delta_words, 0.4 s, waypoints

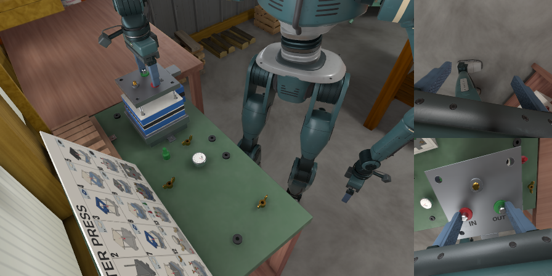R -203 470 661, -1 100 0, -59 0 81, 77. L 521 1037 582, 0 100 1, -61 1 -80, 110. Camera 1533, -5 75 65, 100 7 0

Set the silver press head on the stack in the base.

R down 33 tipaway 0 close 10 L right 0
